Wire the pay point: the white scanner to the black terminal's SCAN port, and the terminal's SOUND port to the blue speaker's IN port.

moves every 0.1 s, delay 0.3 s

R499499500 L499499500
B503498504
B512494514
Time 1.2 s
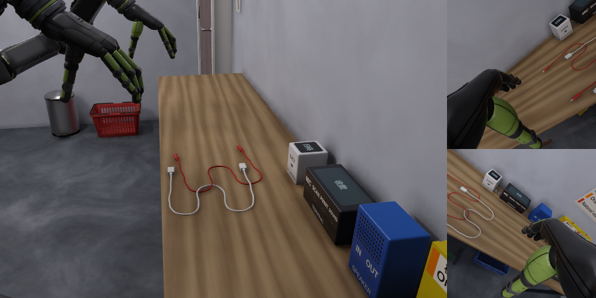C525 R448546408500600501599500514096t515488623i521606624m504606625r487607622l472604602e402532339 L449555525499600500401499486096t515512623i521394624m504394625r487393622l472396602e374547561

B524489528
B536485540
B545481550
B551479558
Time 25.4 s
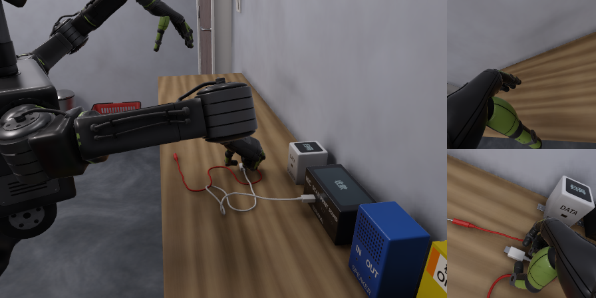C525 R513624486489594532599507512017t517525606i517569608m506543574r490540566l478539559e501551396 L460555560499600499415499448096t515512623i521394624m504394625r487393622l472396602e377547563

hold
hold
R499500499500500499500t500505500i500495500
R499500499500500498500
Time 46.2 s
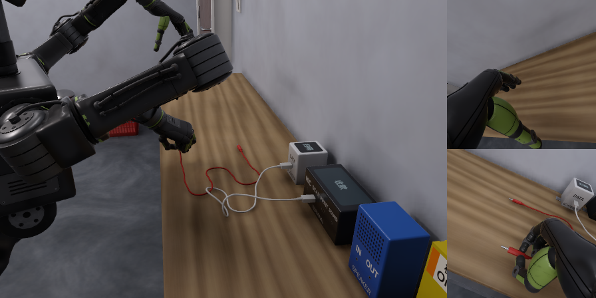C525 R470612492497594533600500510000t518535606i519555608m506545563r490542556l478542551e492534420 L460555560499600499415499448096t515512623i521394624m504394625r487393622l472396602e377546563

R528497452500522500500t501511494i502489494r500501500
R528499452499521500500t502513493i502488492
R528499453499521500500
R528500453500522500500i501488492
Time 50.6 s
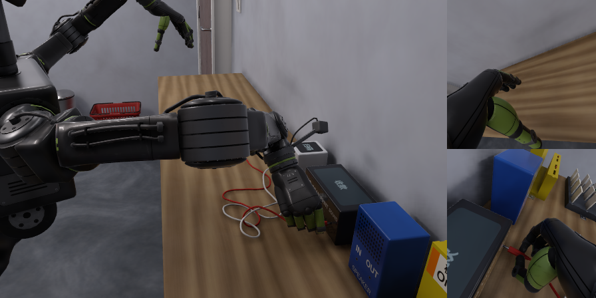C525 R547618410532595505517500401000t518535606i519555608m506545562r490543556l478542551e497547369 L460555560499600499415499448096t515512623i521394624m504394625r487393622l472396602e377546563

Rt501510495i502490494
Rt501511494i501489492
Rt502515492i502485490m500500501
R501499501500502500500t503520488i502481485r500500501
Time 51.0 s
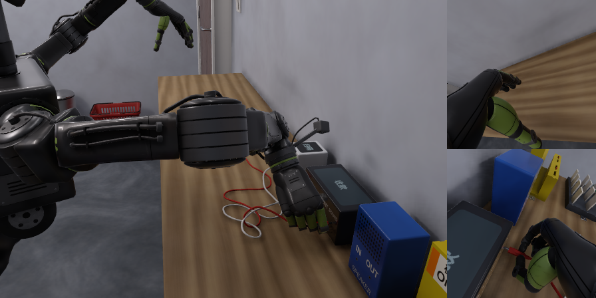C525 R547618410532595505517500401000t518535606i520555608m506545562r490543556l478542551e497547369 L460555560499600499415499448096t515512623i521394624m504394625r487393622l472396602e377547563

R501498502500504500500t503520487i502480484
R502498501500504500500t504522487i504479485
R504498501500504499500
R506498501500504499500m500500499r500500499
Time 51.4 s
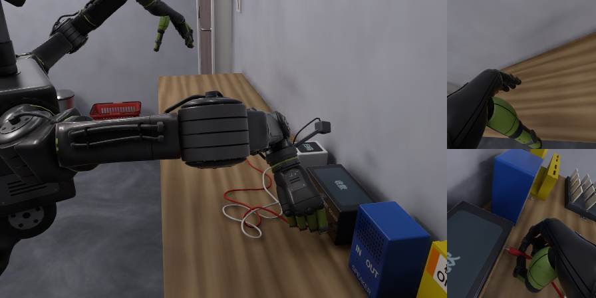C525 R547618410532595504514500401000t517535606i519555608m506545563r490543556l478542551e497547370 L461555560499600499415499448096t515512623i521394624m504394625r487393622l472396602e377547563

R508499501500504500500
R509498501501503500500
R510498500501502499500
R509499500
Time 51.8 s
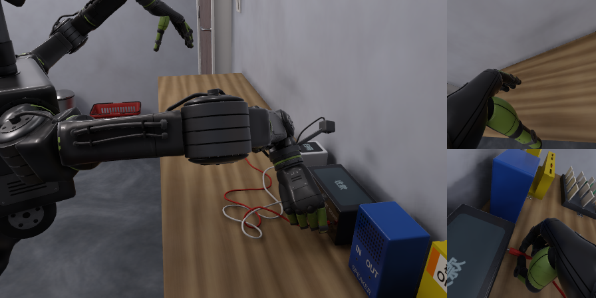C525 R549618411532595502508499400000t515536606i519555609m506545563r490543556l478542551e498548373 L460555560499600499415499448096t515512623i521394624m504394625r487393622l472396602e377547563

hold
hold
hold
R502499500500498500500t507521486i505479483
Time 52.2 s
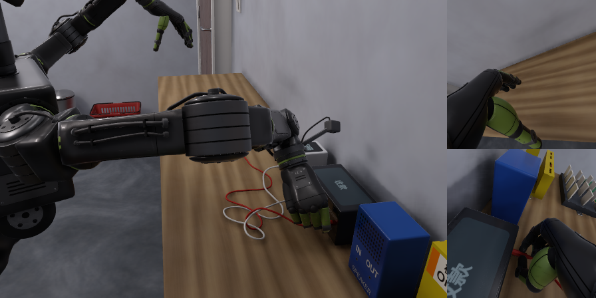C525 R550618411532595502507500400000t514536606i519555609m506545562r490543556l478542551e498548374 L460555560499600499415499448096t515512623i521394624m504394625r487393622l472396602e377547563

R500499499500496500500
R498499499500496500500
R497499499500496500500
R497499499500497500500
Rt506520488i505481486
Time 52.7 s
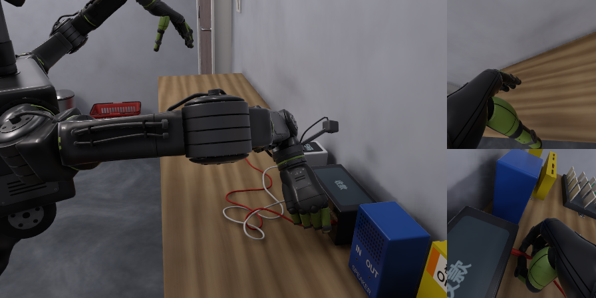C525 R550618411532595503511500401000t516536606i519555609m506545562r490543556l478542551e498548372 L461555560499600499415499448096t515512623i521394624m504394625r487393622l472396602e377547563

Rt505516491i504485489r500501499l500500499
Rt504511494i502489492m500501499l500501499
Rt503510495i502490493
Rt503510495
R499498500t502512494i500487491m500499501l500499501
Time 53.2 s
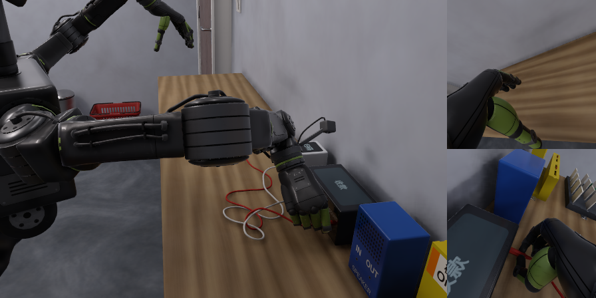C525 R550618411532595504514500401000t517536606i519554609m506545562r490543555l478542551e498548371 L461555560499600499415499448096t515512623i521394624m504394625r487393622l472396602e377546563

R498498500t502514492i499484488r499500501
Rt502516491i499482486
Rt503514493i502486490
Rt503516491i503485489l501500500
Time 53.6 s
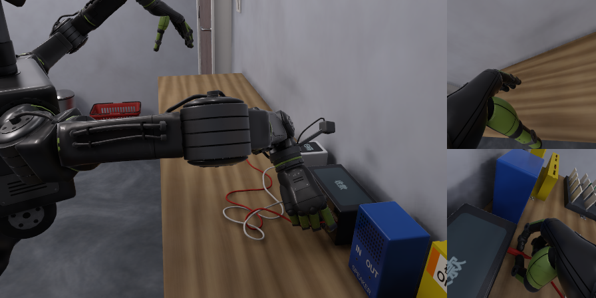C525 R549618411532595504513500401000t519535606i522555609m506545562r490544555l478542550e498548371 L460555560499600499415499448096t515512623i521394624m504394625r487393622l472396602e377546563

Rt503518489i504483487
Rt503520487i504482486
Rt502511495i502490494
R498498499t500500501i500499500l499500500
